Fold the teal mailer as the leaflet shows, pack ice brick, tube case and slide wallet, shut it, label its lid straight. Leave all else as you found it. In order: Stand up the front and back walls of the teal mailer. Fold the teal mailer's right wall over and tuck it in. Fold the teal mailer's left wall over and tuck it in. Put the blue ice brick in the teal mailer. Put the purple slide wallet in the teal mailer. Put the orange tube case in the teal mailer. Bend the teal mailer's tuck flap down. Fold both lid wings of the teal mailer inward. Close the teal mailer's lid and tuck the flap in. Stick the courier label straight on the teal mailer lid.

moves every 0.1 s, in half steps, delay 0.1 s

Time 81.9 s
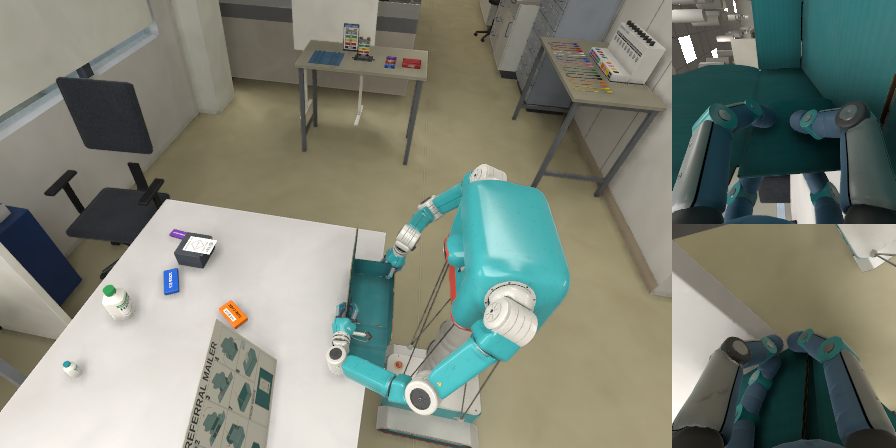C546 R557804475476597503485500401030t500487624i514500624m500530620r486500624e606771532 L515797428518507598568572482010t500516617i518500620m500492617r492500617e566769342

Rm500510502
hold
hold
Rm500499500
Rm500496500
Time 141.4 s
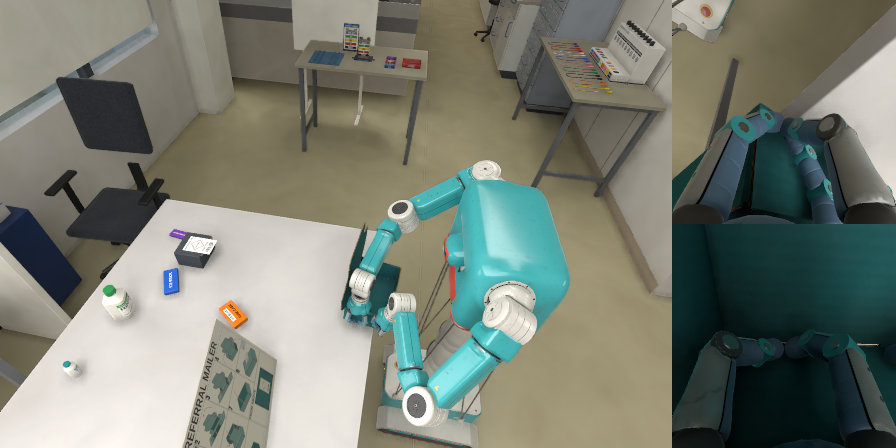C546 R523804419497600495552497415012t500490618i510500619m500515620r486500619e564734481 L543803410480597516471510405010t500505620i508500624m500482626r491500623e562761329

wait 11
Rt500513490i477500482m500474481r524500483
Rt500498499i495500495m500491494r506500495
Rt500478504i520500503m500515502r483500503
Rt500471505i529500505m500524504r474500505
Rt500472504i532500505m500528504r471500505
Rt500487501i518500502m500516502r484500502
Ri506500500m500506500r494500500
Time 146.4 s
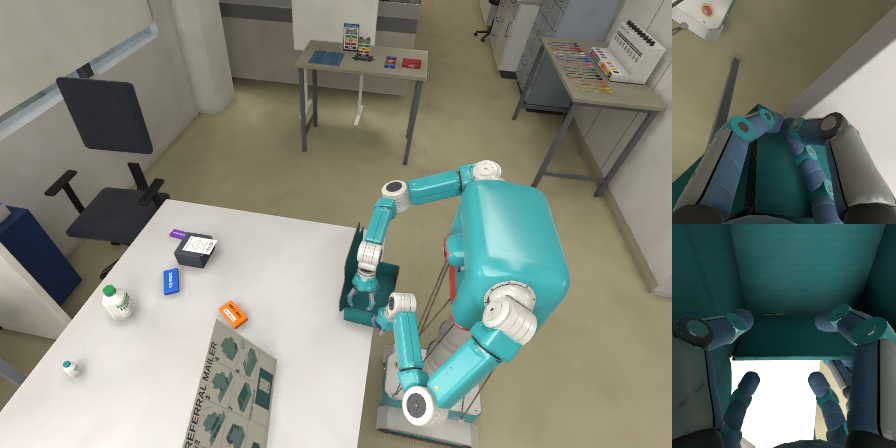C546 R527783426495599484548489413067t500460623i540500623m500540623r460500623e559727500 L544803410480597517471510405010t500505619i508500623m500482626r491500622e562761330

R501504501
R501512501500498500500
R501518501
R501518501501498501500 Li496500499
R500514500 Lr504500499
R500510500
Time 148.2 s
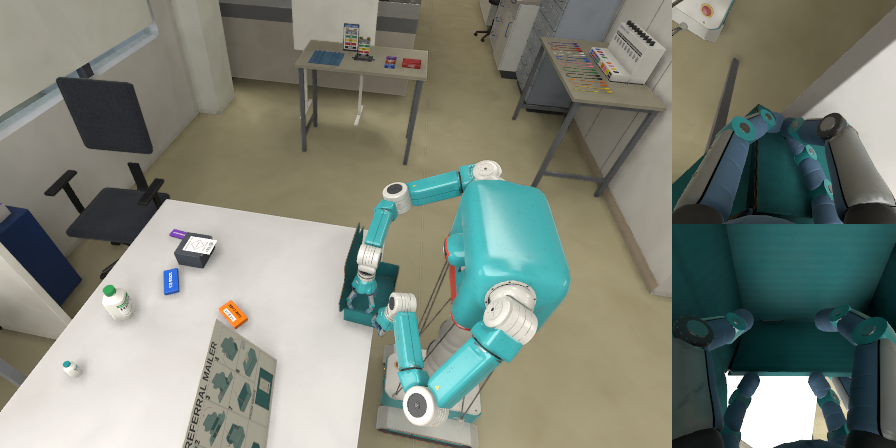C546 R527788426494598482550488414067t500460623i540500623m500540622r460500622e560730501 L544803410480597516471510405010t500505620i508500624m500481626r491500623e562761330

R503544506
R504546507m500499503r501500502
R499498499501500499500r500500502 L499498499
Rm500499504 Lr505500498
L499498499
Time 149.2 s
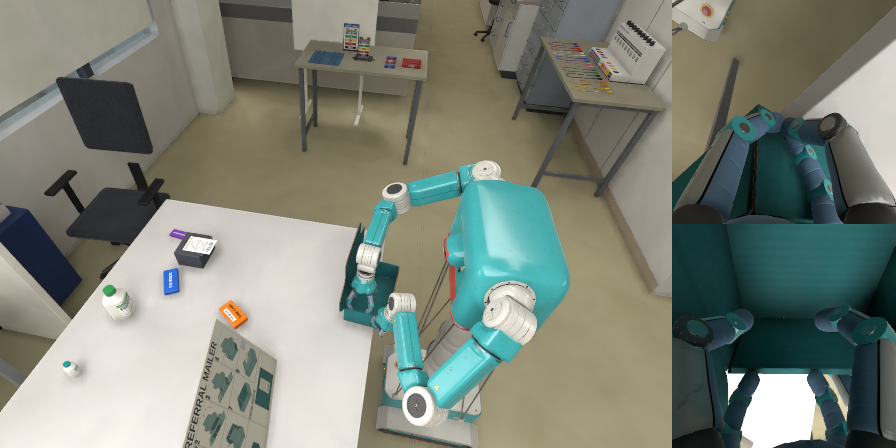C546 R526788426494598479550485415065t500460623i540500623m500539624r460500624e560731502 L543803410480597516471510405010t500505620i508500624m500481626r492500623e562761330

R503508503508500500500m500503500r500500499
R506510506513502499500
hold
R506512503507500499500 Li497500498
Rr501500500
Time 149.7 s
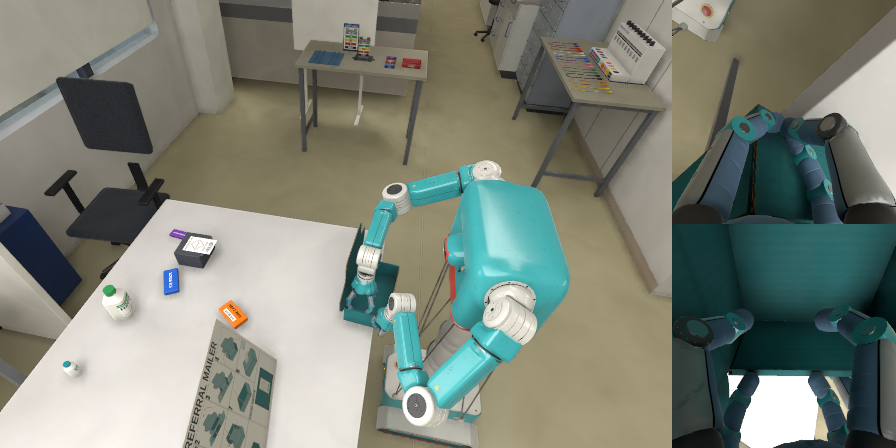C546 R526788426494598484549489414067t500460623i540500623m500540622r459500623e560730500 L543803410480597516471510405011t500505620i508500624m500481626r492500623e562761330

Rm500502502
Lr504500498
Rr501500501
hold
Rm500503502
hold
R504512504
Rm500503503
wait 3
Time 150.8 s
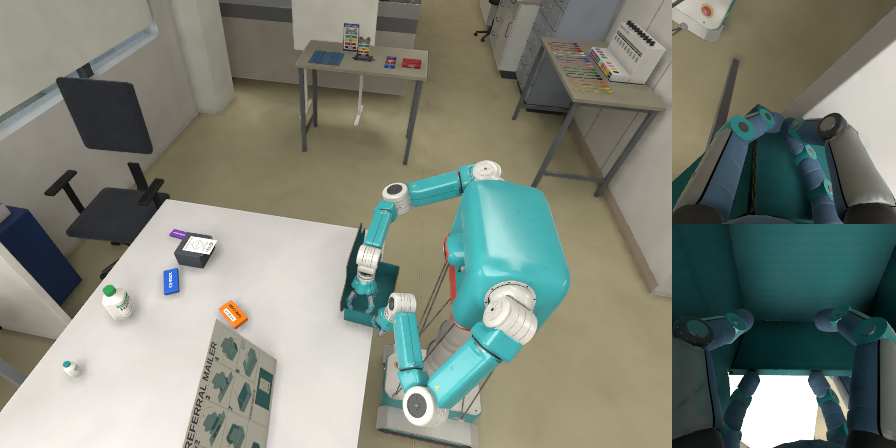C546 R526788426494598484549489414067t500460623i540500623m500540623r460500623e560730500 L543803410480597516471510405010t500505620i508500623m500481626r492500623e562761330

Rr501500500
hold
hold
hold
Lt500500499
hold
hold
hold
Rm500503501
Li496500499
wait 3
Rm500502502 Li496500498
hold
hold
Lt500501500i510500501m500509497r490500500
Lt500499500i511500501m500513496r491500500
Lr491500500
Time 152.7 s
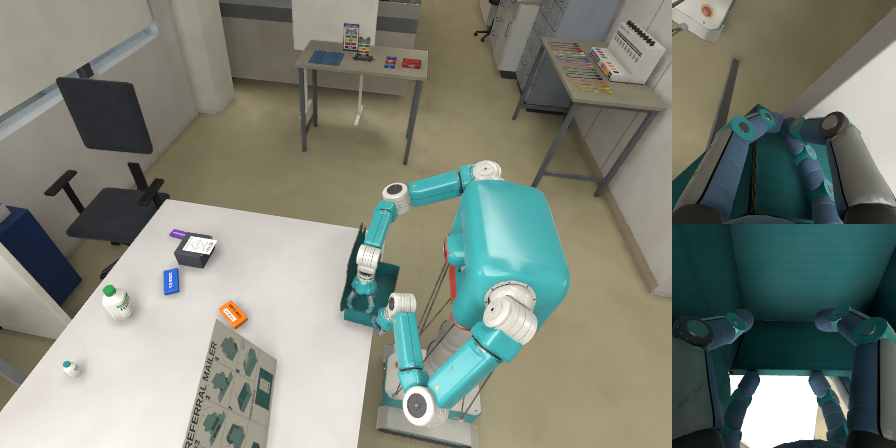C546 R526788426494598484549489414067t500460623i540500623m500541623r460500623e560730500 L544803410480597516471510405011t500506619i509500623m500481626r491500622e562761329

Rr500500499 Li510500500r491500499
Rr500500499 Lt500499501i511500501r491500500
Rr499500500 Lt500499501i513500502r489500501
Rr499500501 Lt500498501i512500504r488500503
Lt500499500i511500504
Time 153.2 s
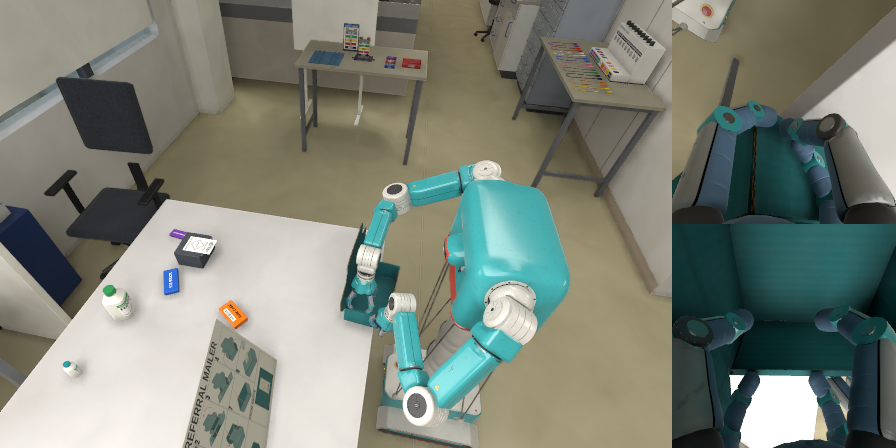C546 R526788426494599484549489414067t500460623i540500623m500541623r460500622e560730500 L543803410480597516471510405009t500504620i518500622m500482627r482500620e562761329

hold
hold
R506506503
R507496504506500500500m500501502r501500500
R508478509506502500500m500501501
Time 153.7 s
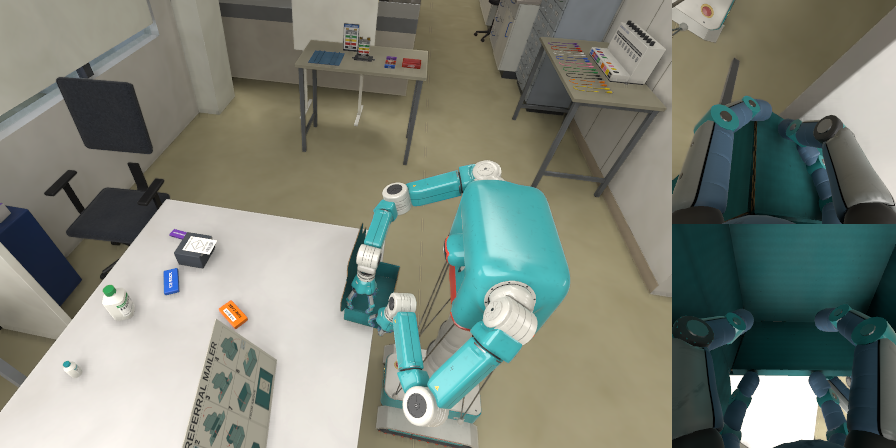C546 R527788426494599484549489414068t500460623i540500623m500541624r459500623e560730500 L543803410480597516471510405009t500503620i523500625m500481627r475500622e562761329

R510460513
R514448528m500499499 L500498500
R521450547 L496498501500498500500
R528458562m500499499 L484498507500496500500
R534466568 L473498513500494500500
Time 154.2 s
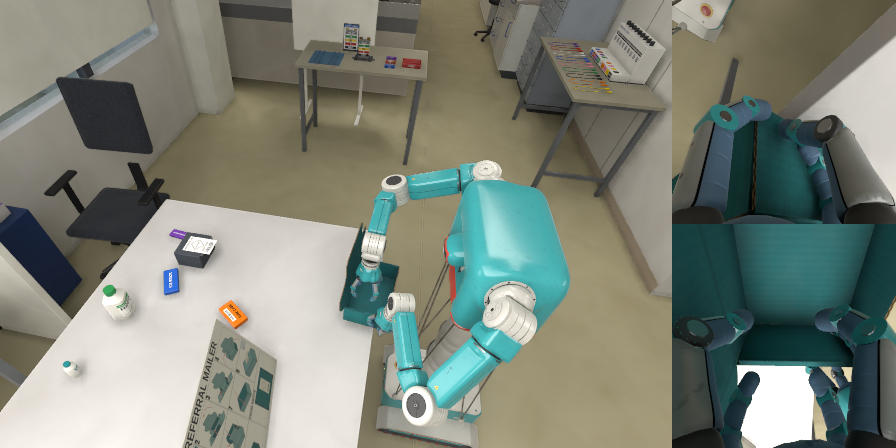C546 R530777434494599486548491413068t500460623i540500623m500541624r460500623e559726507 L542803410480597516471510405008t500503620i523500625m500481627r475500622e562761330

R531476560 L459498518500492500500
R522482543500500500500 L449498520500492500500
R513490521 L446498522500490500500
L448498521501490501500
L457498517501492501500
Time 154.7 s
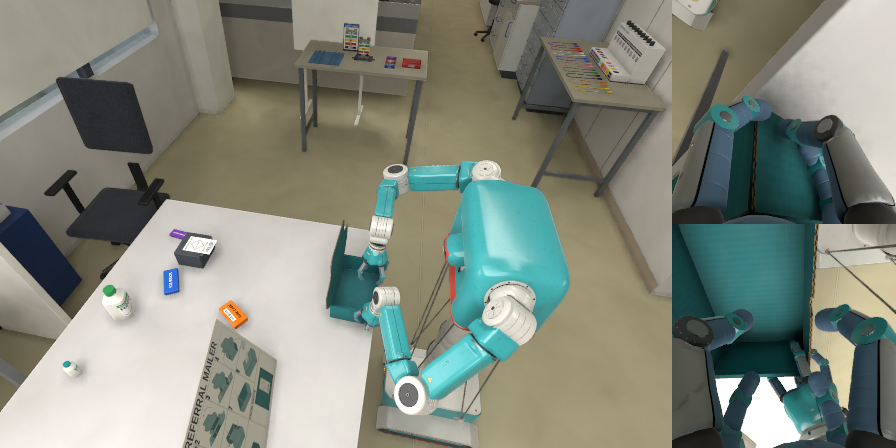C546 R536773446494599486548491413067t500460623i540500623m500540623r460500623e561724521 L530803415480597514479510403008t500503620i523500625m500481627r474500622e557760336

L470498510
L486498506499498501500
hold
L501498501
hold
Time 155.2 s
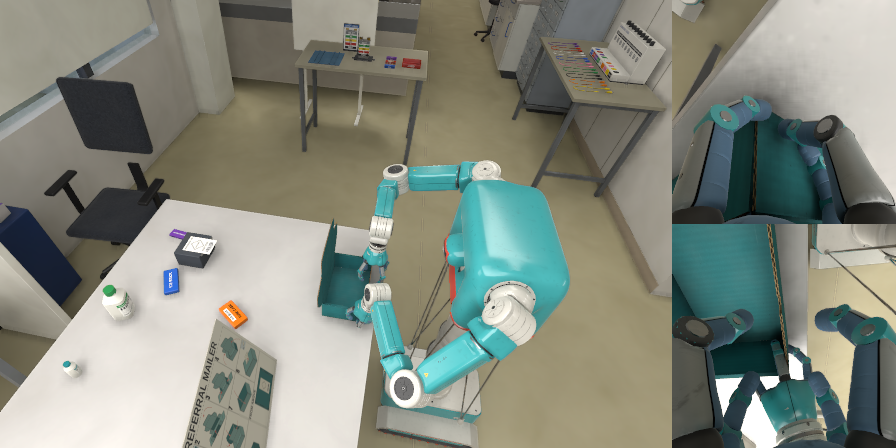C546 R536773445494599486548491413067t500460623i540500623m500540623r460500623e561725521 L525803417479597513481510402008t500503620i523500625m500481627r474500622e554759340

hold
hold
L503498500
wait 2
R506494511500508500500 L503498500t500499500i503500501m500507498r499500500
R510492524501516499500 L503494500t500501500i501500500m500501500r501500500
R513490538503522497500 L503480500t500502500i502500500m500499500r498500500
R517488548501530496500 L503464500t500504500i504500500m500498499r496500500
R520486554501534496500 L501446499t500504500i505500500m500497499r495500500
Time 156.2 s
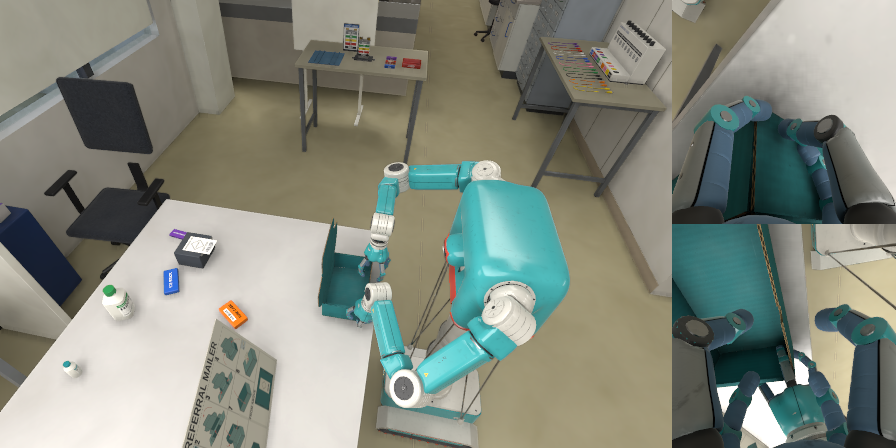C546 R537772449494599487541491409067t500460623i540500623m500540623r460500623e563724525 L525802417479597513481510402010t500503620i522500625m500480628r475500622e554759340

R520486557501536496500 L503432497500498500500t500513501i508500499m500491497r491500500
R520486557503536497500 L504430490500494497500t500523503i515500499m500484496r484500501
R521486558503536497500 L506434477499486496500t500526503i516500499m500482496r482500501
R520486557503538494500 L507442462499478493500i509500499m500489498r488500500e485470479
R520486557503538494500 L512448449499472490500i501500499m500497499r496500499e480454460
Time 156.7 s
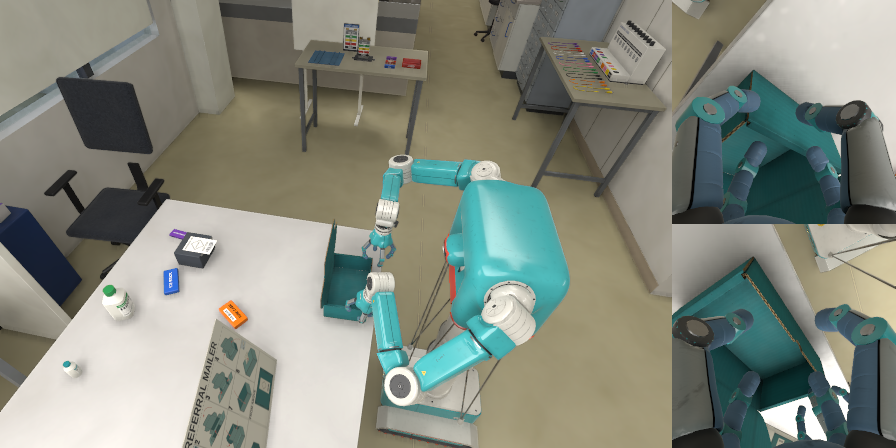C546 R542769465493599491507492401067t500460623i540500623m500540623r460500623e569724538 L525786415480597512487510401047t500526622i537500624m500466624r459500623e549754340

R520486557503536497500 L513452442497466489500t500504500i497500500m500501500r502500500e480442452
R520486557503536497500 L513454439496464487500i497500500r505500500e483438452
R520484557503536494500 L513454439497464486500r506500500e489434446
R520486557503536494500 L513454439499466487500m500501500r507500500e495430443
R520486557503536497500 L512454438497464489500e499426445
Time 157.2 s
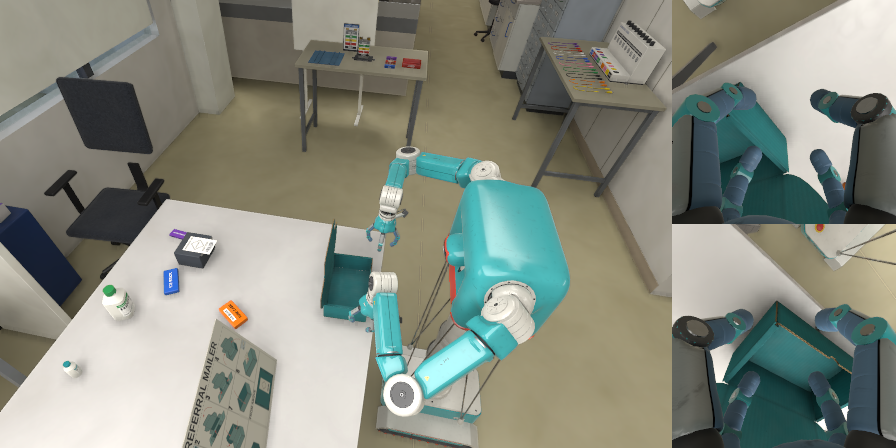C546 R547766481495600495472494404067t500460623i540500623m500540623r460500623e577722550 L528773400487599505518507402060t500536623i537500623m500463623r458500623e545739328

R521486558503536497500 L514454438496464487500e504422445
R521486558501536496500 L514456441497466486500e512420446
R520486557501536496500 L512458443499468487500e520432449
R520486557503536494500 L509466455499474490500
R520486557503536494500 L507474470497482494500
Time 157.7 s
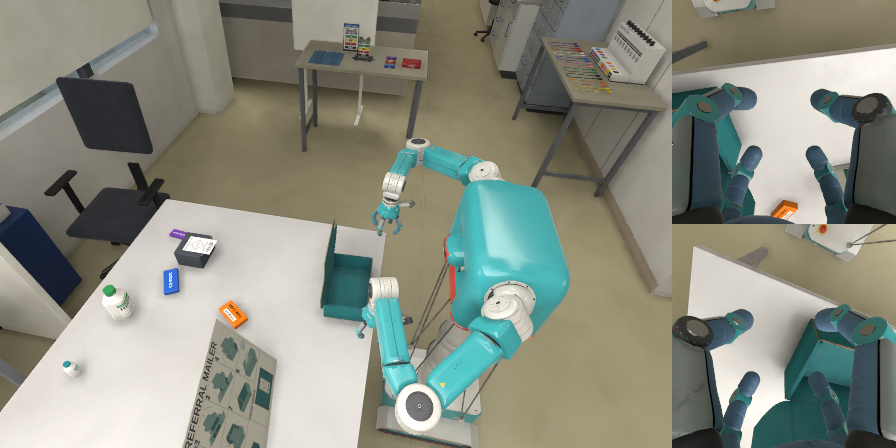C546 R552762497497600498442497419067t500460623i540500623m500540623r460500623e587718561 L531762383498600500548501413059t500536623i537500623m500463623r463500623e547718313

R518486555503536497500 L504486484
R517486551503534497500 L501494496500498500500
R514488540503526497500
R511492528500518497500
R506494514
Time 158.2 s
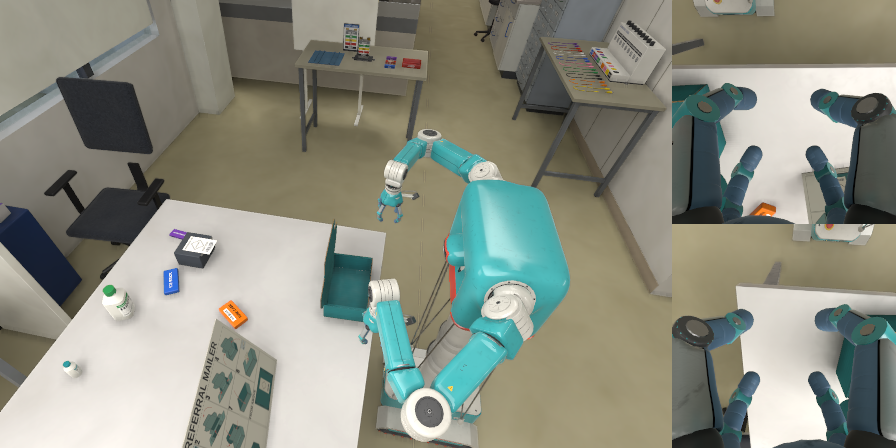C546 R557759511501600501420501441067t500460623i540500623m500540623r460500623e598714568 L532758379500600500556500417059t500536623i537500623m500463623r463500623e549715310

hold
R501498499501500499500
hold
hold
hold
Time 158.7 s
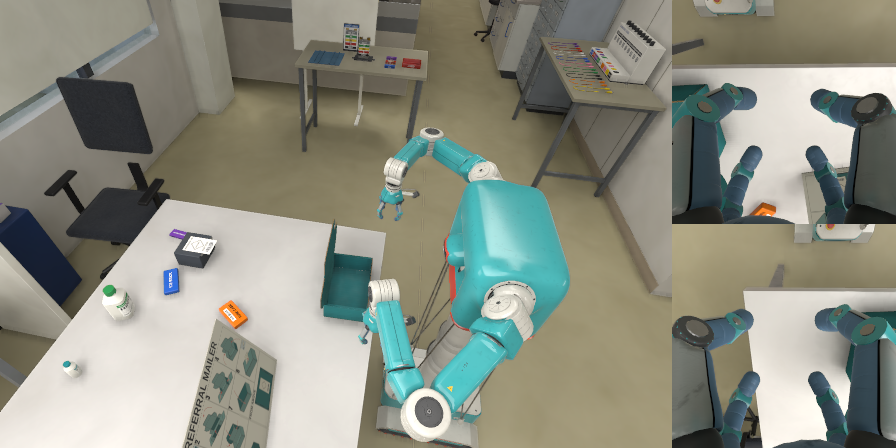C546 R558759512502600501417502444067t500460623i540500623m500540623r460500623e600713569 L532758379500600500555499417059t500536623i537500623m500463623r463500623e549716310

B495500495
B485500485
B474500473
R511494500 B465500462
R508496500 B456500451
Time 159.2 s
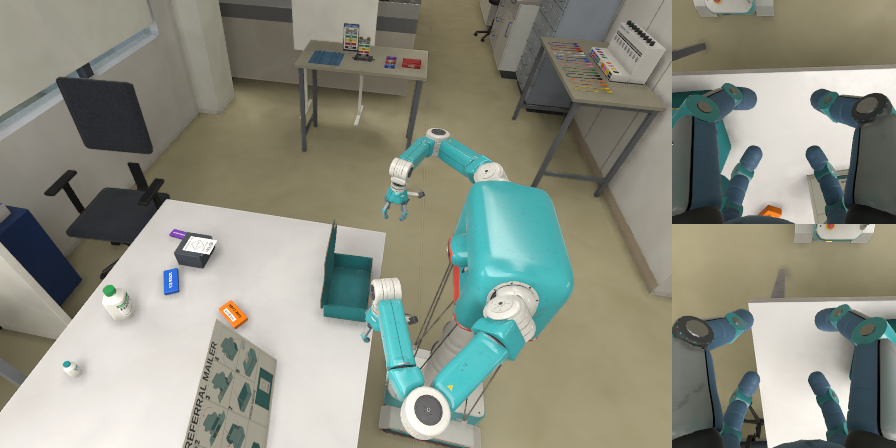C546 R563759513502600501416503446067t500460623i540500623m500540623r460500623e610713568 L534759381501600499553499415059t500536623i537500623m500463623r463500623e551716311

L501498501 B448500440
R503498500 B441500431
L503496500 B437500422
R504496499 B434499415
R500498500500502500500 L500498500 B432500408
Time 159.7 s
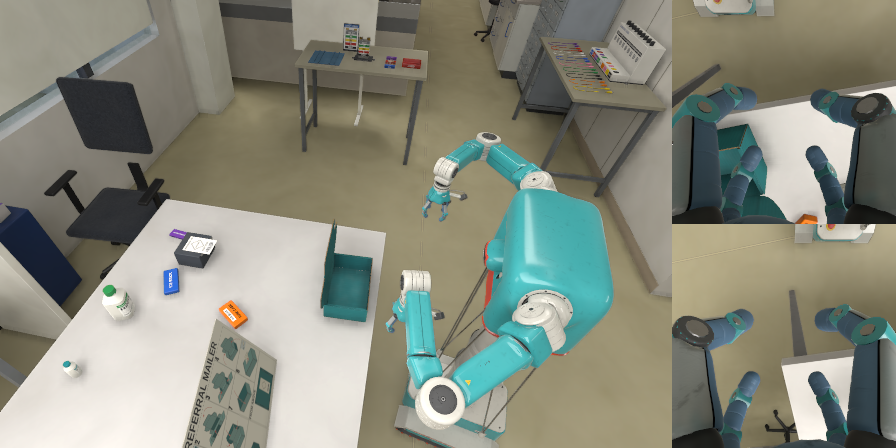C546 R609759513502600501408502461067t500460623i540500623m500540623r460500623e661713560 L557758388500600499538499407059t500536623i537500623m500463623r463500623e559716316

R500498500 L499498501 B432500404
B435499406
B440498410
B446498413
B453498419
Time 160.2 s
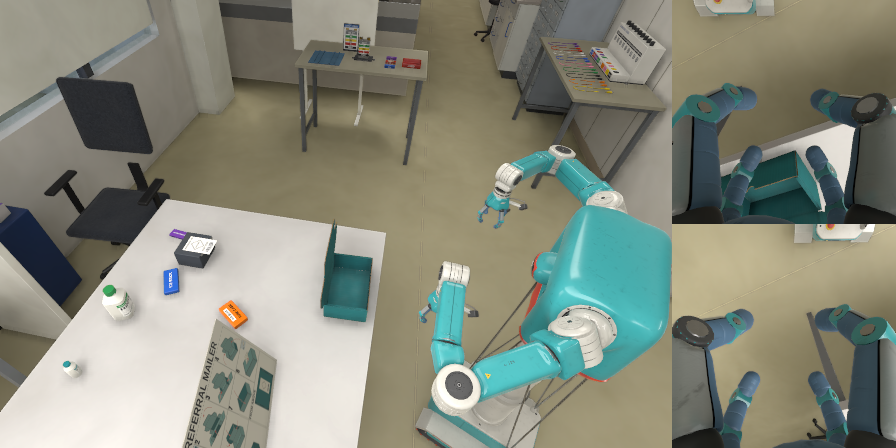C546 R662759504502600500401502484067t500460623i540500623m500540623r460500623e724713538 L583758394500600500516500401059t500536623i537500623m500463623r463500623e569716324

B462497427
B472496438
L497500500 B482496449
R496500504 B492496462
B503495473
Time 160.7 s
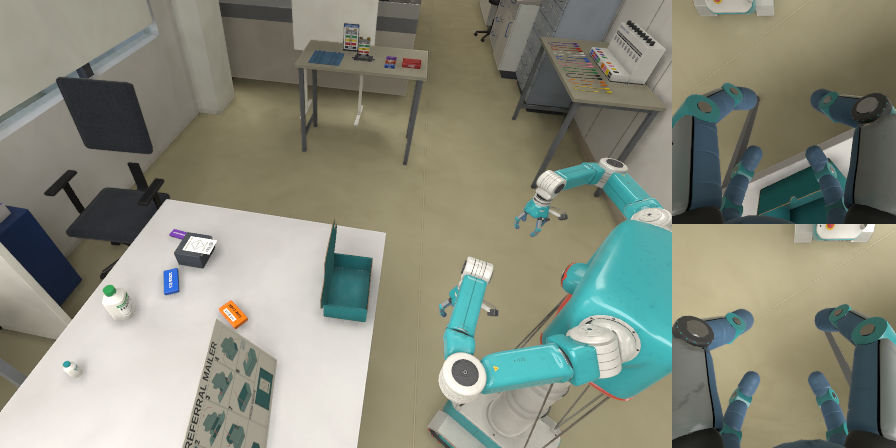C546 R691759495502600500400502498067t500460623i540500623m500540623r460500623e759713519 L597758397500600500502500400059t500536623i537500623m500463623r463500623e573716331

R496498501500498500500 B513495479
R497500503 L497500503 B522495481
B531495482
B541494478
B548494472
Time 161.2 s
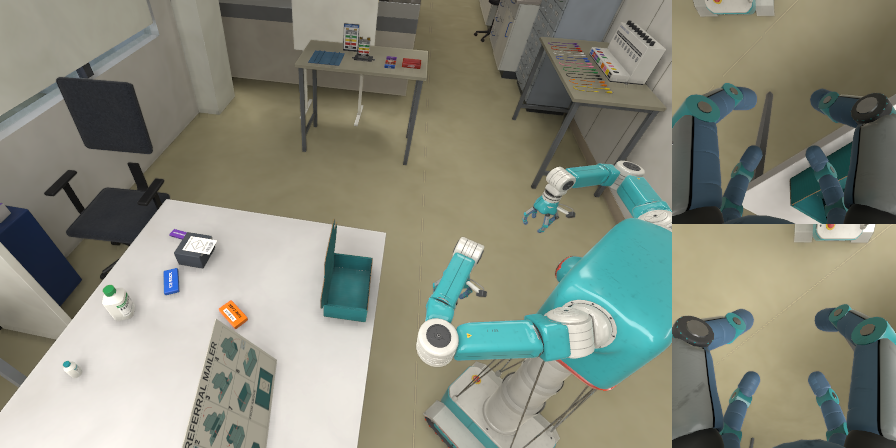C546 R702759501502600500401502512067t500460623i540500623m500540623r460500623e771713516 L595758418500600500487500401059t500536623i537500623m500463623r463500623e562716355

B555494464
B561494458
B565493454
L500498503 B568492450
B571491448
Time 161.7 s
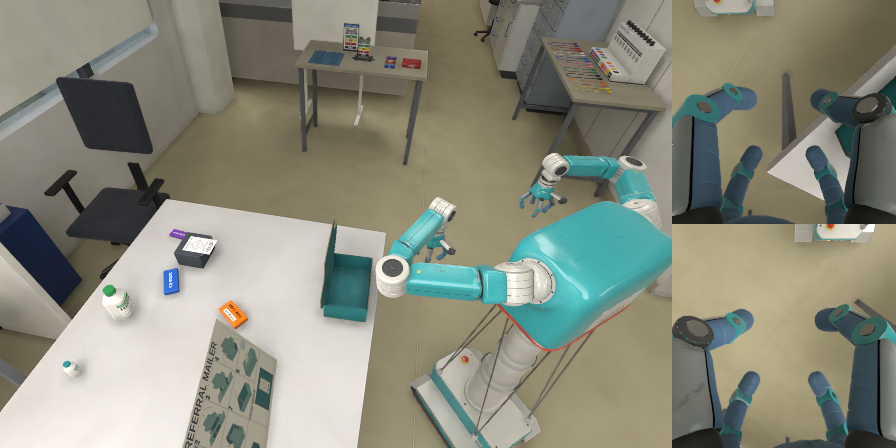C546 R707759523502600500405502532067t500460623i540500623m500540623r460500623e778713524 L585758463500600500467500406059t500536623i537500623m500463623r463500623e540716408

B571490448
B570489449
B568488452
B564486456
B559485461
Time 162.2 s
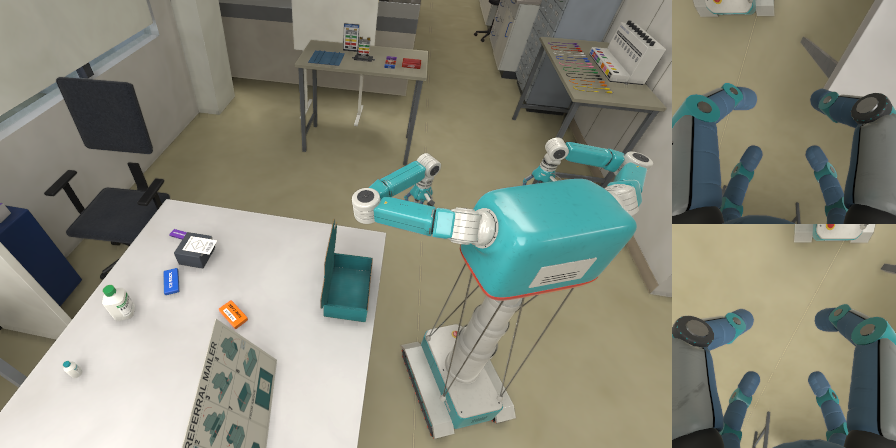C546 R720759549502600499417502556067t500460623i540500623m500540623r460500623e788713531 L587758523500600500444500417059t500536623i537500623m500463623r463500623e529716481

B553484468
B546483475
B538482483
R500496497 L499496496 B529481492
B520480501
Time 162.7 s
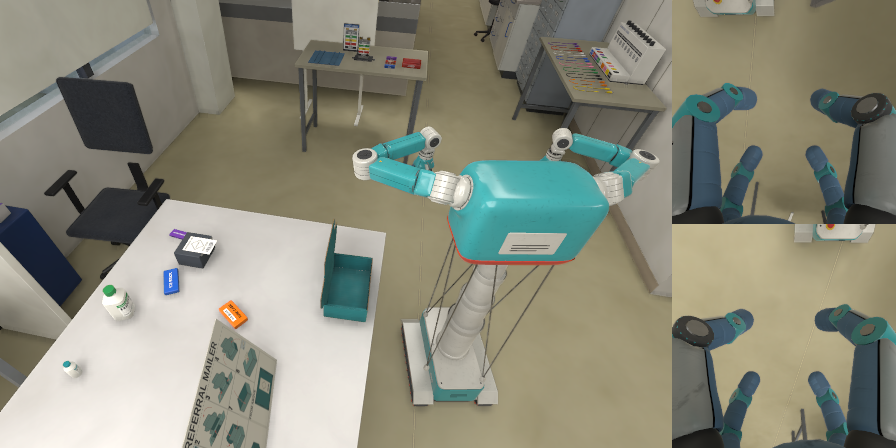C546 R733759566502600498429502571067t500460623i540500623m500540623r460500623e796713534 L597759566500600499429499430059t500536623i537500623m500463623r463500623e532716536

B510479510
hold
B500479521
B504480513
B509481518
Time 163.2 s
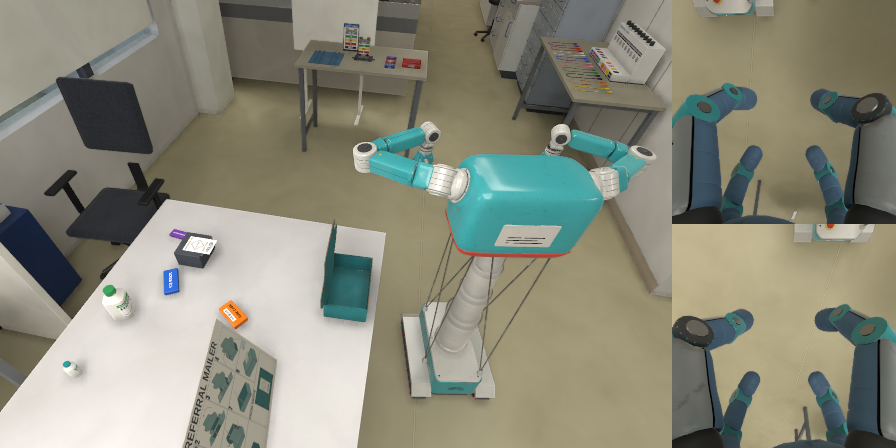C546 R733759572502600499430502571067t500460623i540500623m500540623r460500623e797713540 L598758573500600500428500431059t500536623i537500623m500463623r463500623e532715544

B514481531
R499498501 B518482543
R496498499 L497498494500498500500 B522483554
B527485560
B532487565
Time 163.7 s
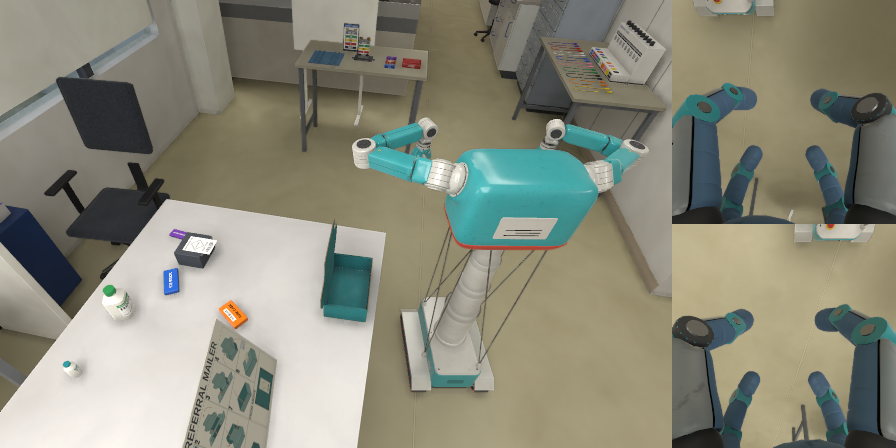C546 R731759584502600499428502569067t500460623i540500623m500540623r460500623e796713554 L596758581500600500430499428059t500536623i537500623m500463623r463500623e531715550

B536489570
R497498503 L497500503 B540491575
B544493578
B548496581
B552499586
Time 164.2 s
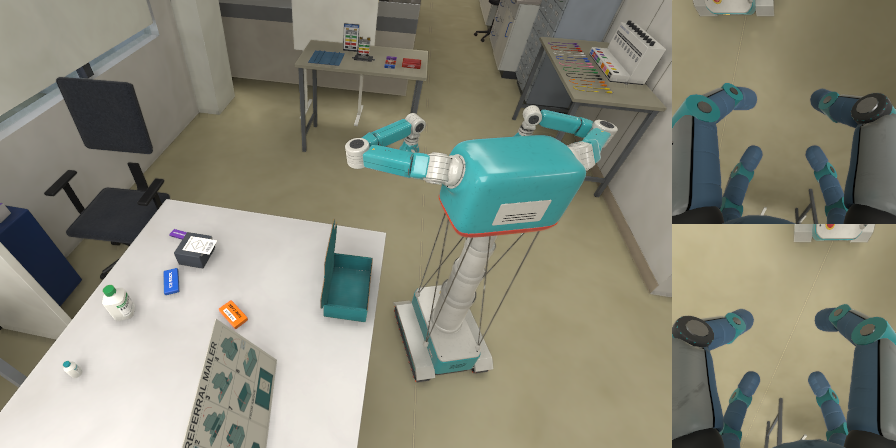C546 R717759614502600499418502558067t500460623i540500623m500540623r460500623e785713595 L583758591499600500442499418059t500536623i537500623m500463623r463500623e524715551

B555502589
L499498499 B559505587
B562508580
B565510575
B568512571
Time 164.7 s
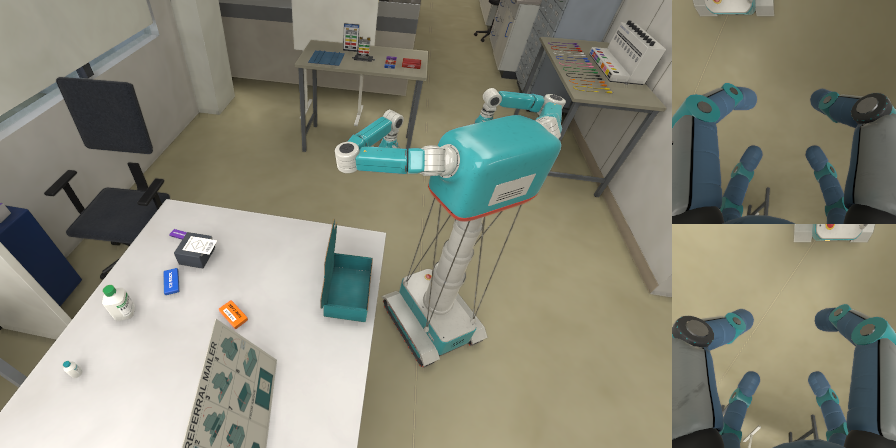C546 R682759655502600499406502534067t500460623i540500623m500540623r460500623e753713654 L560758596500600500466499406059t500536623i537500623m500463623r463500623e514715542

B571513564
B574514555
B574515553
B575516556
B576518556
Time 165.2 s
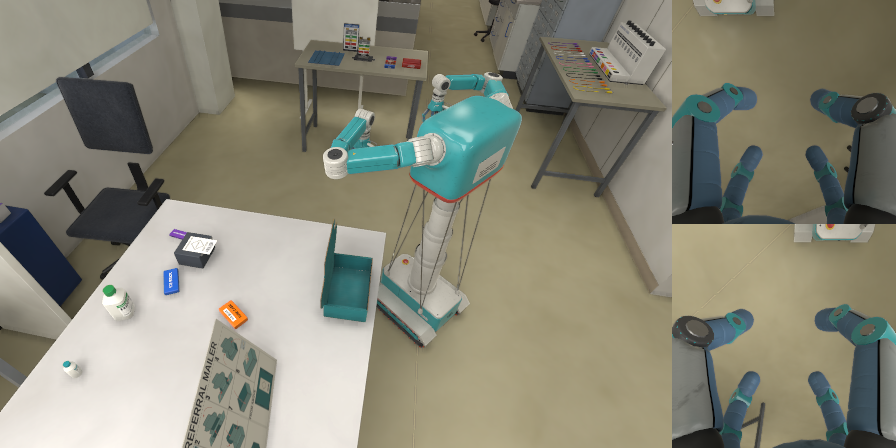C546 R629759691502600500400502504067t500460623i540500623m500540623r460500623e697713712 L530758599500600499496499400059t500536623i537500623m500463623r463500623e503715532

B577519556
B578520558
B578521558
L499498499 B577522557
B576524556
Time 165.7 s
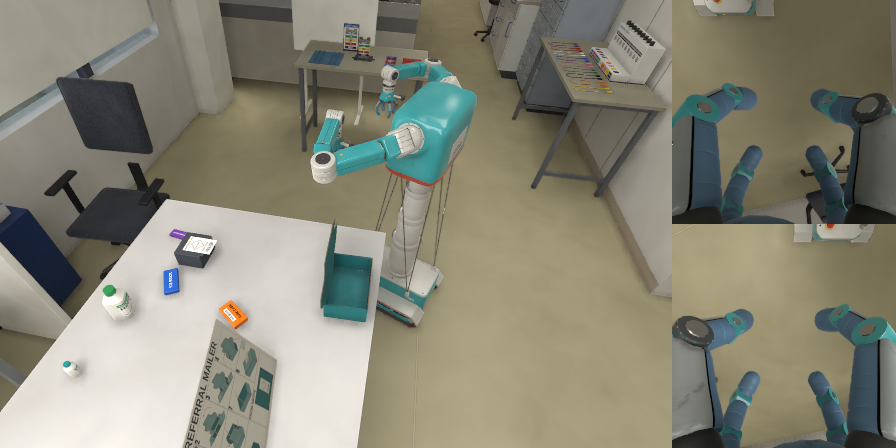C546 R574759712502600501402502478067t500460623i540500623m500540623r460500623e627713752 L502758597500600499522499402059t500536623i537500623m500463623r463500623e491715525

B575525555
B573527554
B571528553
B570530550
B568531548
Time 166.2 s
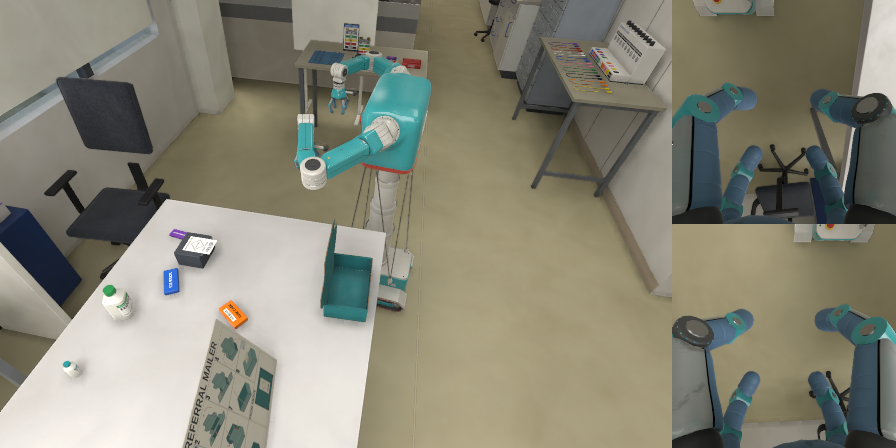C546 R503759718502600501414502450067t500460623i540500623m500540623r460500623e549713772 L469758586500600499550499414059t500536623i537500623m500463623r463500623e482715516

B565532547
B562533544
R503496497 B560535540
B557536537
B555537534
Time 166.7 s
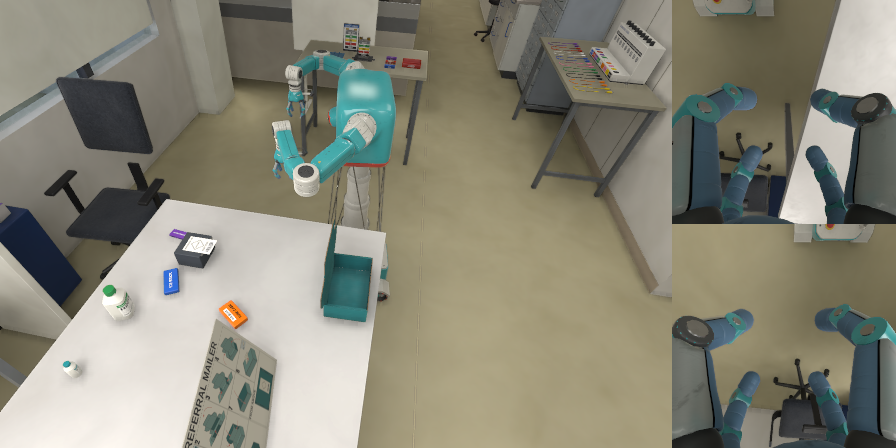C546 R452759709501600501427502432067t500460623i540500623m500540623r460500623e479713770 L449758573500600499568499427059t500536623i537500623m500463623r463500623e476715506

B553539530
B551540526
L500498500 B549540523
B547541520
B543541516
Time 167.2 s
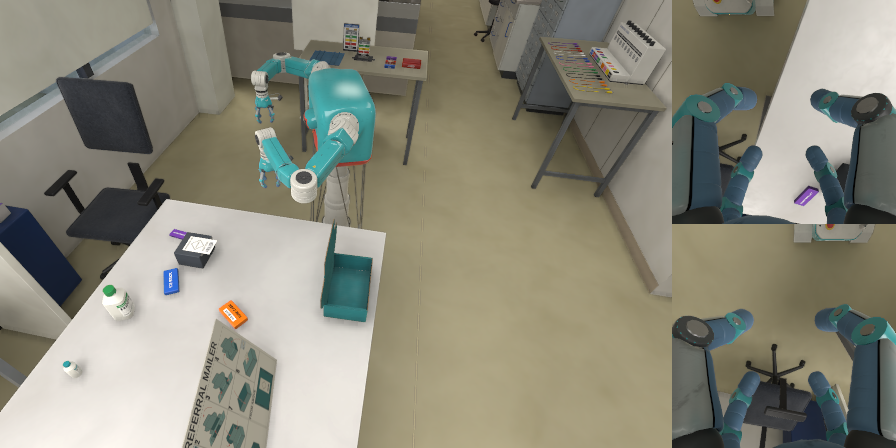C546 R409759689501600502443502418067t500460623i540500623m500540623r460500623e427713758 L433758556500600500582499443059t500536623i537500623m500463623r463500623e475715498

R501498501 B538542511
B534543506
B529543502
B524544497
B519545492
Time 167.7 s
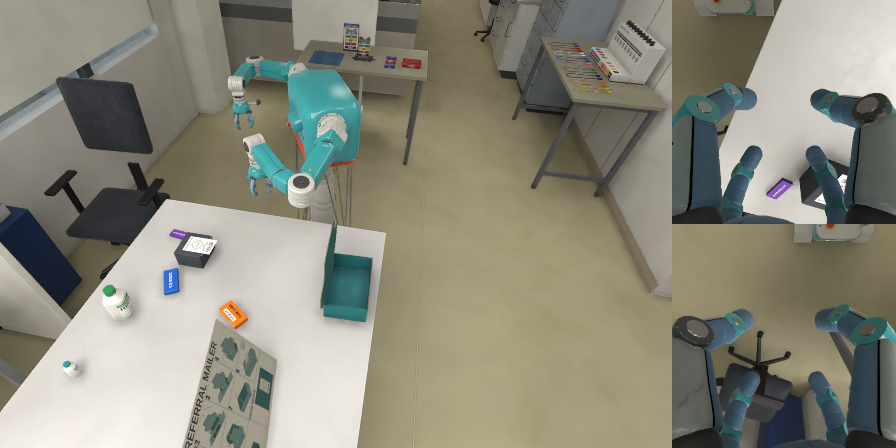C546 R386759676501600502453502412067t500460623i540500623m500540623r460500623e396713745 L425758546501600500588499453059t500536623i537500623m500463623r463500623e473715492

B514545488
R506496503 L503496503 B509546484
L503496503500502500500 B509546479
B517545479
B529545475
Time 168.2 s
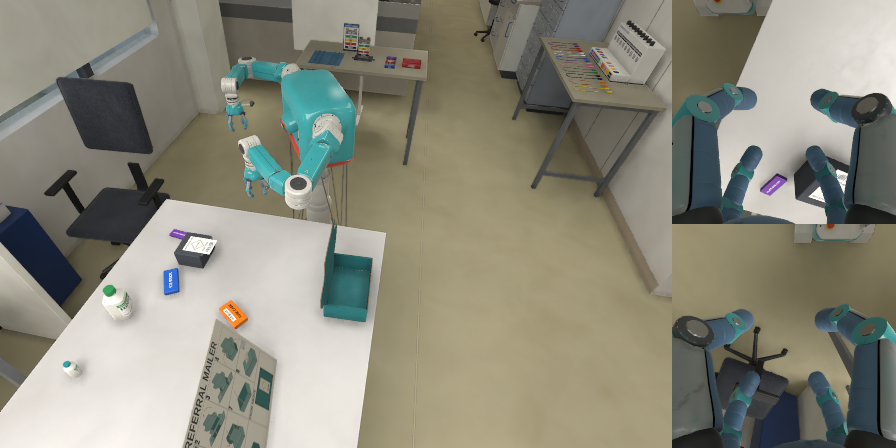C546 R379759671501600502455502410067t500460623i540500623m500540623r460500623e387713741 L422758543501600500589499455059t500536623i537500623m500463623r463500623e471715491

B541544470
B551542465
B559541459
B564539457
B565537456
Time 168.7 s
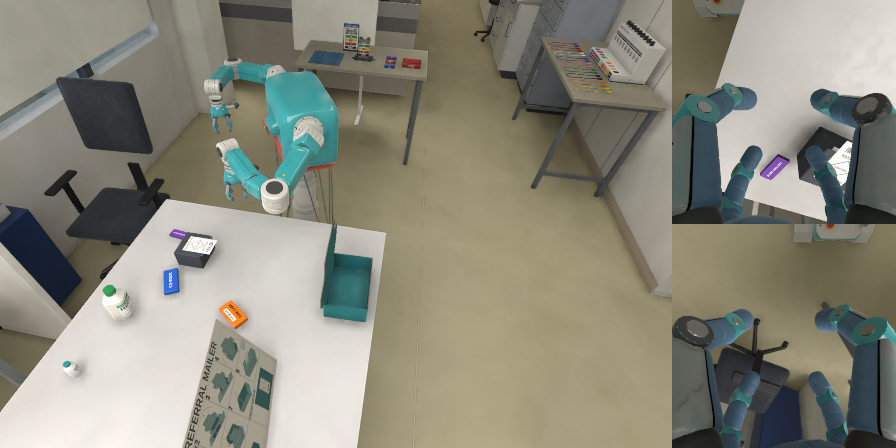C546 R358759666501600502454502411067t500460623i540500623m500540623r460500623e368713736 L399758537501600500588499453059t500536623i537500623m500463623r463500623e448715484

R501498501 L500498500 B563535457
B559533458
B552532460
B541531463
B529530466
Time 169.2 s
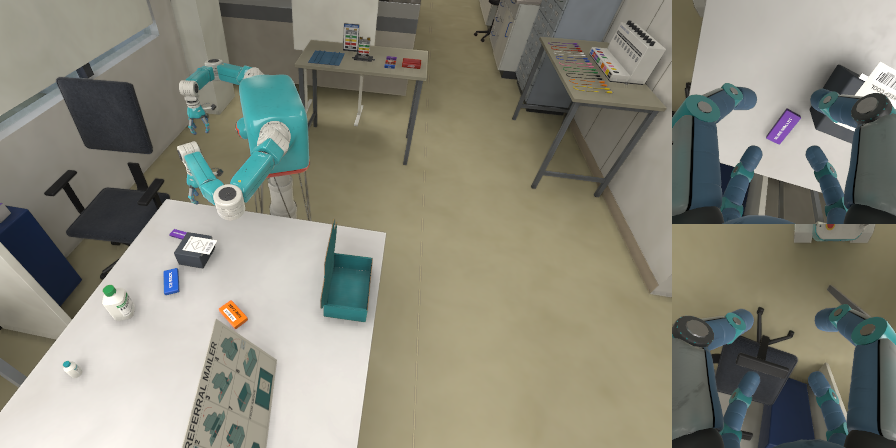C546 R332759662501600502450502414067t500460623i540500623m500540623r460500623e346713732 L366759531501600500586499449059t500536623i537500623m500463623r463500623e412715476

hold
hold
hold
hold
R496498496
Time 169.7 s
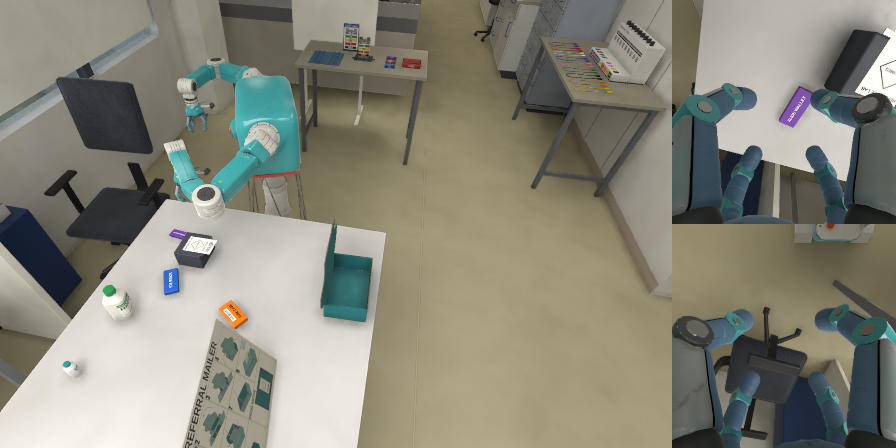C546 R330759667501600502444502417067t500460623i540500623m500540623r460500623e348713735 L355758534501600499582499443059t500536623i537500623m500463623r463500623e397715475

R499498499
hold
L507496501
hold
hold
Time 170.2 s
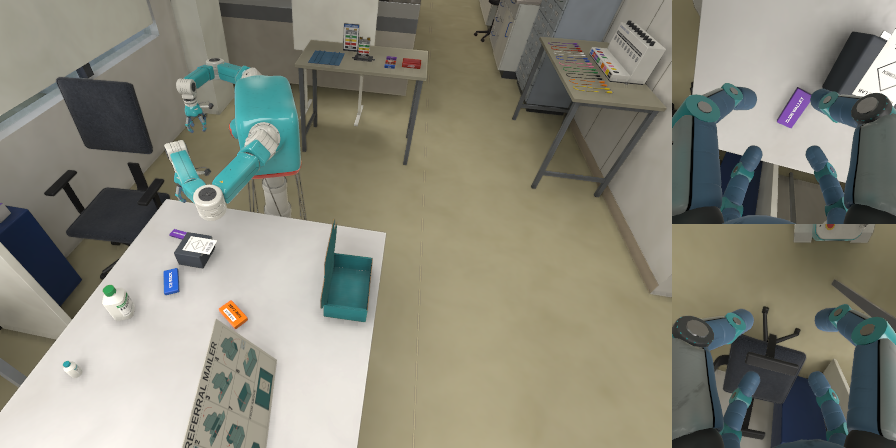C546 R329759666501600502445502417067t500460623i540500623m500540623r460500623e347713734 L356758533501600500583499444059t500536623i537500623m500463623r463500623e398715475

L497496483t500504500i503500500m500497500r497500500 B500500500
L496496462500498500500t500512500i512500500m500488500r488500500
L496496436500496500500t500520500i520500500m500480500r480500500
R503496503 L485496422500496500500t500522500i523500500m500477500r477500500
R499500504500502500500 L478502412500496500500
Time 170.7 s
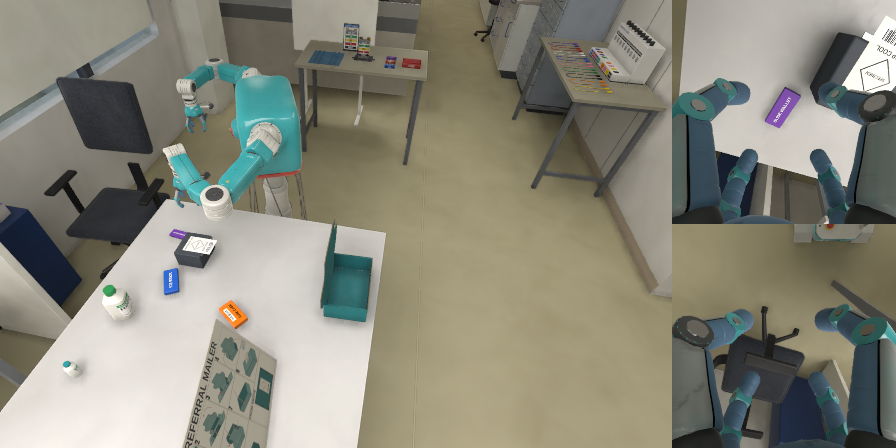C546 R330759665501600502445502416067t500460623i540500623m500540623r460500623e346713734 L356758525501600500584499446080t500547623i546500624m500454623r454500624e405713473

L482510408500496500500t500508500
L491518408499496501500
R504496499 L492526407500494503500
R497498497500498500500 L486534407501494501500
L485538408500494500500
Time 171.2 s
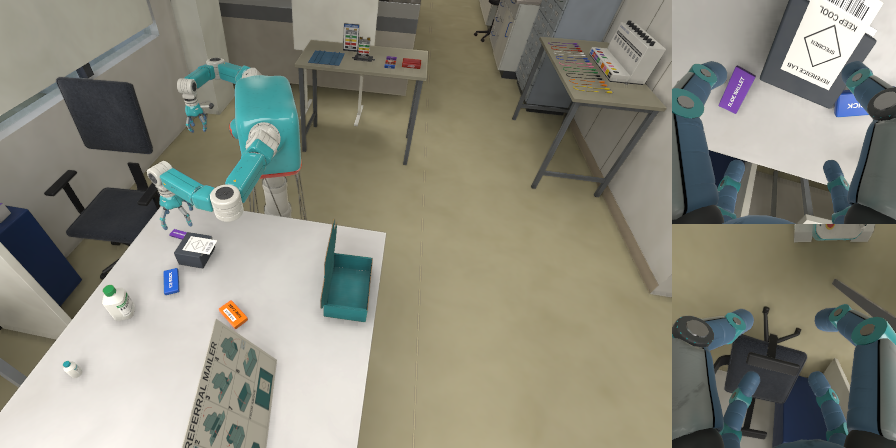C546 R330759666501600502444502417067t500460623i540500623m500540623r460500623e347713735 L350763501501600500586500448112t500563623i562500624m500438623r438500623e415710469

L486542412
L488546417499496501500
L489552421499494501500
R501498499 L486556424
L488558428500496500500
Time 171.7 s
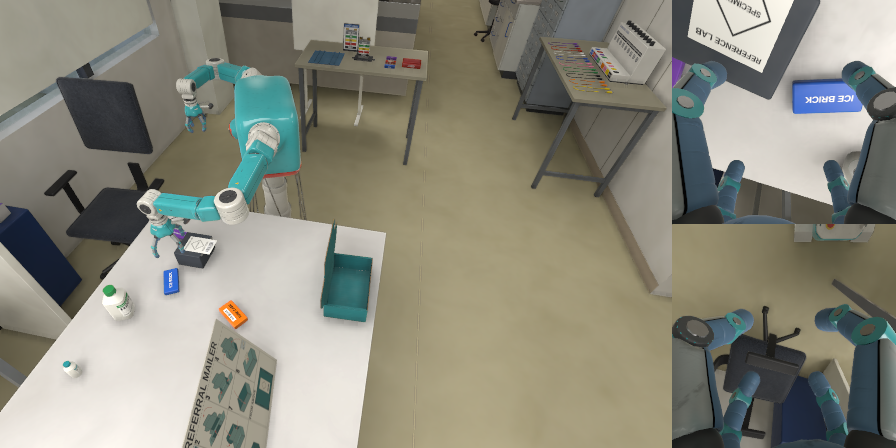C546 R329759666501600502445502417067t500460623i540500623m500540623r460500623e347713735 L346775477501600500588500452112t500563623i563500624m500438623r438500623e418713468

L489556435
L492544449499498501500
L495530463499498501500
L497514480
hold
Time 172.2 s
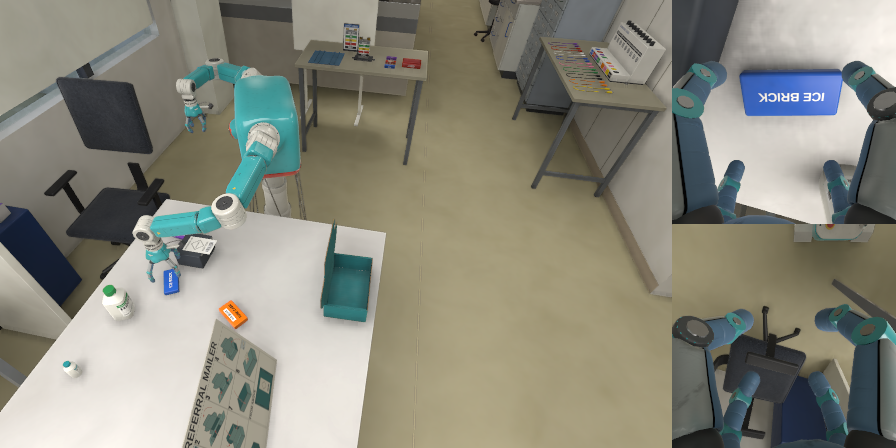C546 R329759666501600502445502417067t500460623i540500623m500540623r460500623e347713734 L344789461501600501589499455112t500563623i563500624m500438623r438500623e414720470

hold
hold
hold
hold
L501496499
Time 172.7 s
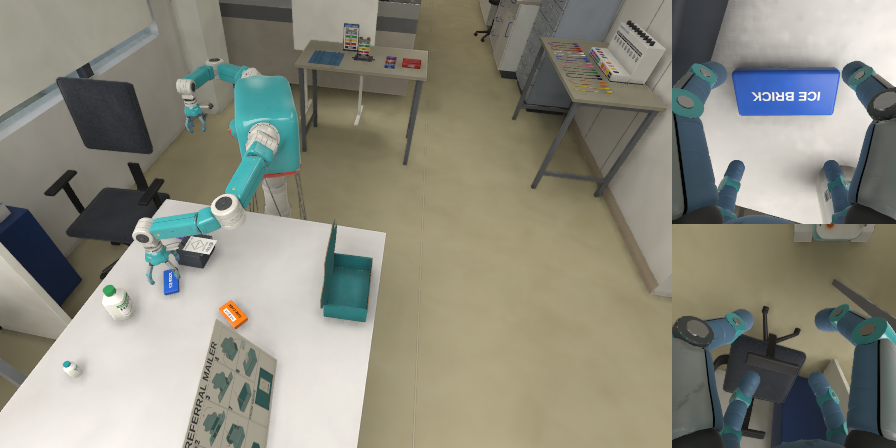C546 R329759666501600502444502417067t500460623i540500623m500540623r460500623e347713734 L343790461501600500589499455112t500563623i563500624m500438623r438500623e414721470

hold
hold
L501496501
hold
L501500501t500495500i497500500m500504500r504500500
